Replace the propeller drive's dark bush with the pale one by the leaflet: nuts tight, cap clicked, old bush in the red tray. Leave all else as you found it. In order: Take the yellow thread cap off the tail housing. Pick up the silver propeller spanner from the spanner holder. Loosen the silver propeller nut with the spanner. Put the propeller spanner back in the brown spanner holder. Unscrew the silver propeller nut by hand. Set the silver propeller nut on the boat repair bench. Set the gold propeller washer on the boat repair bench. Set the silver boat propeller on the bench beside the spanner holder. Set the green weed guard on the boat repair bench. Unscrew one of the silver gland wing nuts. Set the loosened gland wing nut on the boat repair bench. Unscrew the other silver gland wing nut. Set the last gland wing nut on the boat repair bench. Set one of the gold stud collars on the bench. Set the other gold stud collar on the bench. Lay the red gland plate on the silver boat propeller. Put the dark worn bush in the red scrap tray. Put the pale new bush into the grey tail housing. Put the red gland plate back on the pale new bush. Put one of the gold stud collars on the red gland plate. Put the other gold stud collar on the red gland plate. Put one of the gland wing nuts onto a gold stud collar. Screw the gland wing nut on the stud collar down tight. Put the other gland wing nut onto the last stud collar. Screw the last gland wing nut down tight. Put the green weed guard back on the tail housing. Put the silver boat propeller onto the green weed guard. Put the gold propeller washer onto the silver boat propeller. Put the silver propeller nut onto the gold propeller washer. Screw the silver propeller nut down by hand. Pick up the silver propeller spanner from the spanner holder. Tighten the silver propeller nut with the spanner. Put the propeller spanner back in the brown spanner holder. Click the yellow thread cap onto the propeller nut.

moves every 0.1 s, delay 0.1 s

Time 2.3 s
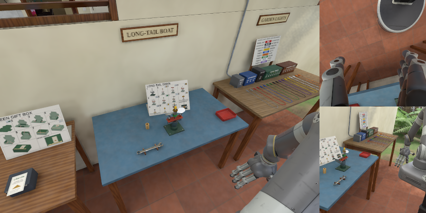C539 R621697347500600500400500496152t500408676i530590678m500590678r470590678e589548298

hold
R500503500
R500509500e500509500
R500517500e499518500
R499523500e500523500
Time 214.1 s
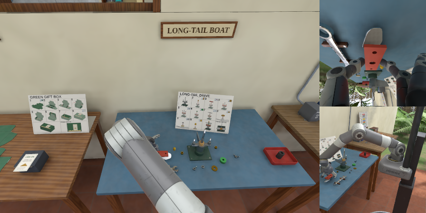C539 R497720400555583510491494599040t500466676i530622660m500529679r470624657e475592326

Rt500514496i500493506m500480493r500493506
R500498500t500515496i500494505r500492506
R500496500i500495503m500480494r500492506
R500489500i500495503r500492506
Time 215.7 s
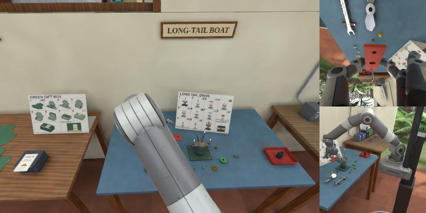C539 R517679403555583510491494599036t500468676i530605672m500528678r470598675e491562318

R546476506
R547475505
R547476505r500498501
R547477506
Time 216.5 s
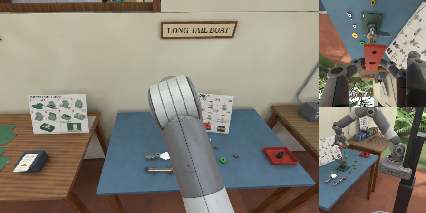C539 R558660408555583510491494599036t500468676i530605672m500528678r470595676e510551318

R520511503
R512516501e498508508
R504514500
R500508500
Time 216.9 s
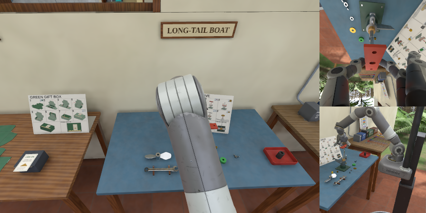C539 R568664409555583509491495599036t500468676i530605672m500528678r470594676e513552321

R499504500
hold
R500500500500499500500
hold
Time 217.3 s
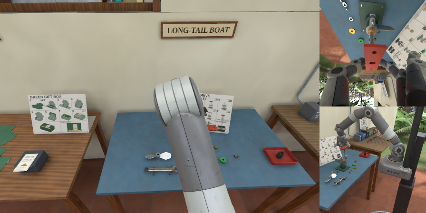C539 R568666409555583510491494599036t500468676i530605672m500528678r470594676e512554322

hold
R500501500
R500504500500501501500
R500505500
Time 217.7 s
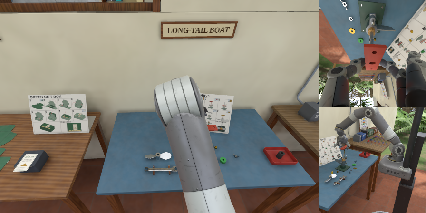C539 R568666409555583510491494599036t500468676i530605672m500528678r470594676e512554322

R501506500
R500512499
R500518499
R500525500
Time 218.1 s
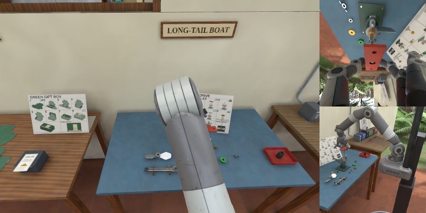C539 R568669409555583509491494599036t500468676i530605672m500528678r470594676e512555324

R500530500
R500531500
R500529500
R500522500
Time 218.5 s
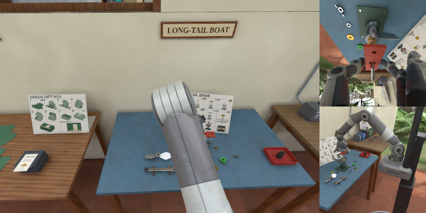C539 R568682409555583509492495600036t500468676i530605672m500528678r470594676e510562330

R500515500
R500513500
R500515499
R500517500
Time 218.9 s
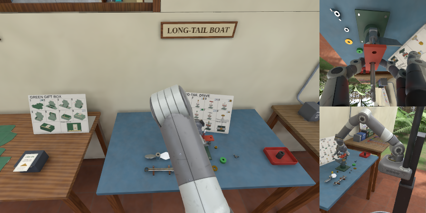C539 R568691409555583509492494599036t500468676i530605672m500528678r470594676e509567333

R500517500
R500512500
R499507499
hold
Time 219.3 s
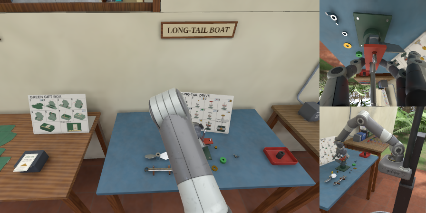C539 R568698409555583509492494599036t500468676i530605672m500528678r470594676e508571336

hold
R500500500
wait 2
Rt500507498i500501499m500489497
R500499500t500500499i500501500m500499500
Rt500498500m500501500
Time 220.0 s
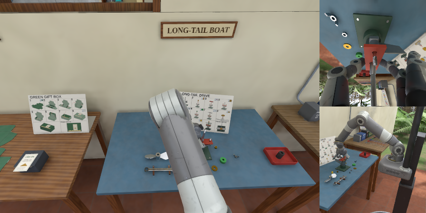C539 R568698409555583509491494599037t500468676i530604673m500528678r470594676e508571336

R500498500t500497500i500502499m500503500
R500495500t500497500m500504500
R500490500t500493500i500506496m500508500r500509496
R501484500500501502500i500511492r500519490
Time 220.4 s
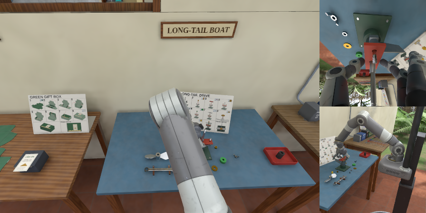C539 R568697409555583510491494599044t500465676i530606672m500532678r470595676e508570336

R503481501500502504500t500496500i500513490r500523486
R507481502500502506500i500513490r500519487
R509484503499503507500i500509492
R509489502499502505500i500506495r500508493
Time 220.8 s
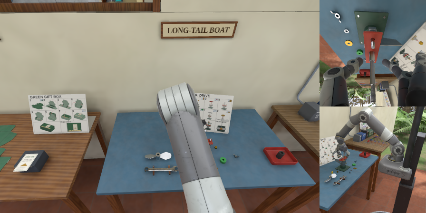C539 R569690410550586509494494600054t500460676i530618663m500538678r470616664e514564333

R506494502500501503500i500502498
R503497501i500505496
R501499500500501501500i500504497r500502498
R500500500
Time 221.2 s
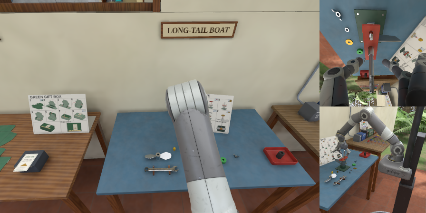C539 R572687410546589507496494600054t500460676i530622659m500538678r470623658e519562333

hold
hold
Rt500492503m500507502
Rt500475506m500524504
Rt500458503m500542502
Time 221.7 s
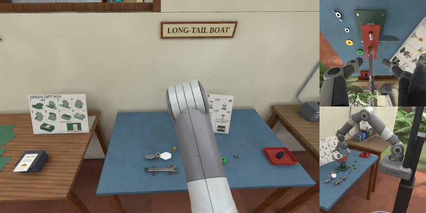C539 R572687410546589507497494600056t500459676i530624658m500539679r470624657e520562333

Rt500455498m500543498
Rt500469496m500531495
hold
Rt500490496m500506498
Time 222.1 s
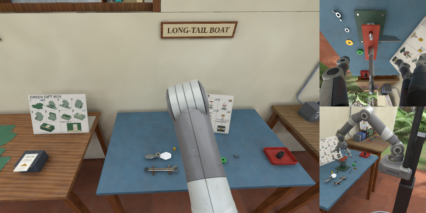C539 R572687410546589507497494600137t500420680i530624658m500581681r470624657e520562333

Rt500494498
R500499500t500501498m500496500
R501495500500500501500t500511499m500487500
R503490500500501502500t500511500
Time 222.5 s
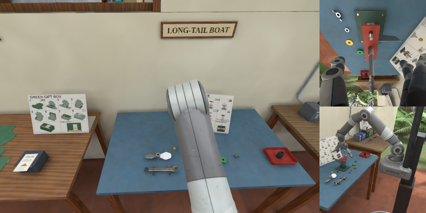C539 R572687410546589507497494600152t500407676i530624658m500590678r470624657e520562333

R508487502500502504500t500511500m500489500
R513489504501502506500t500508500m500489500
R520497506501503508500t500508500m500488500
R524506508501504510500t500506500m500489500
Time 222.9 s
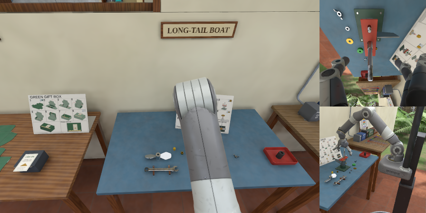C539 R575682411541591506500493600129t500422677i530624658m500574678r470624657e525559332

R526514509501505512500t500506499m500489500
R527517508502506513500t500507499m500488500
R526518507502506514500t500508499m500488500
R523519507503506514500t500509500m500488500
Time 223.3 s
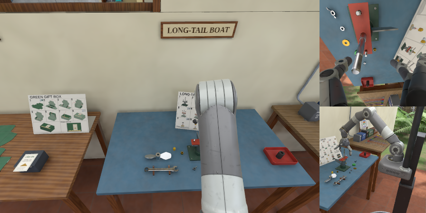C539 R585687415526597505508493599107t500429676i530624658m500560678r470624657e541562336

R521521506504506514500t500509500m500488496
R520522505504506514500t500509500m500488491
R519524505504506514500t500510500m500488485
R517526504504506514500t500510500m500488486
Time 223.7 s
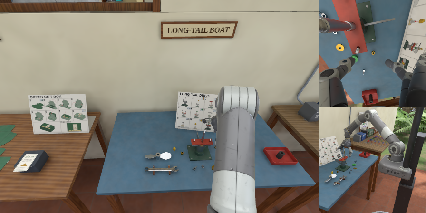C539 R594696418506600507519492598082t500438676i530624658m500544674r470624657e559569339

R515530503505506513500t500510500m500489490
R513532503505506513500t500511496m500489496
R509531502504506511500t500512490m500491499
R506528501504504508500t500512486m500495500
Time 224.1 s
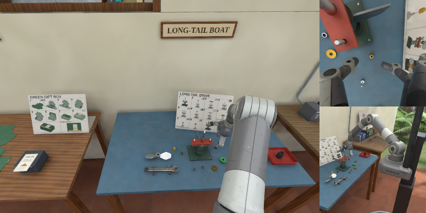C539 R601708420487598513529492595057t500449675i530624658m500530660r470624657e576580340

R502521500503503505500t500511485m500495500
R500513499502502503500t500510490
R499505500t500508495
R500502500t500507499
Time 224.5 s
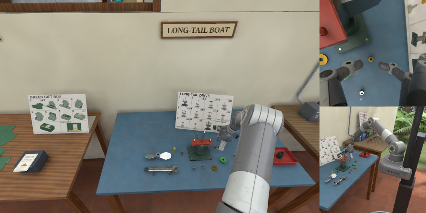C539 R602717420479596517535491593035t500465659i530624658m500523660r470624657e583587340

Rt500506500
Rt500507501
Rt500503499i500500499m500497498r500499501
Rt500502500i500501499m500500499r500501500
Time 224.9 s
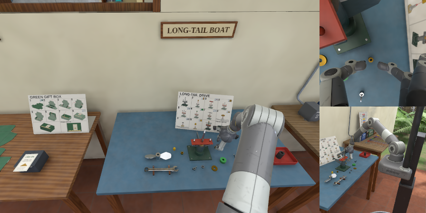C539 R602718420479596517535491593027t500472658i530624658m500522660r470624657e584588340

Rt500501499i500500499m500496498r500499501
Rt500504498i500499501m500493497r500493506
R500501500t500501500i500503497m500499500r500499501
R500505499t500501501i500505496m500503502r500505496
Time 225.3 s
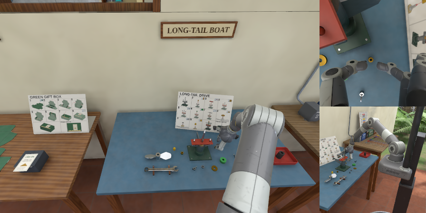C539 R602718420479596517535491593021t500475657i530620661m500519658r470621660e584588340

R500509499r500505496
R500514500r500504496
R499517500r500502498
R499516499m500501500
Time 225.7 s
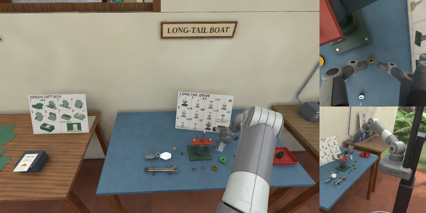C539 R602722420479596517535491593022t500476658i530624657m500521660r470623659e585590341

R500513500
R500509500
R500506500
R500503500
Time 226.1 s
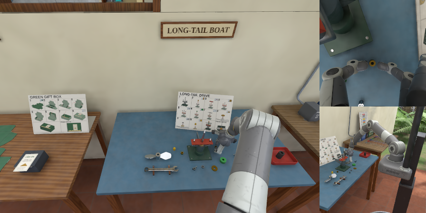C539 R602728420479596517535491593023t500476658i530625657m500522660r470624657e585595342

hold
hold
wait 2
Rt500505500m500495500
hold
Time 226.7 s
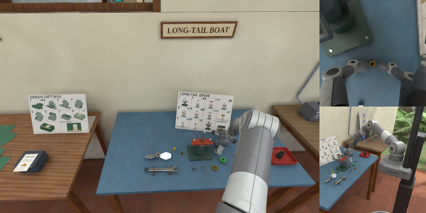C539 R602729420479596517535491593023t500476658i530625657m500522660r470625657e585595342

Rt500505500m500495500
Rt500504500m500495500
Rt500503500m500495500
Rt500503500m500495500
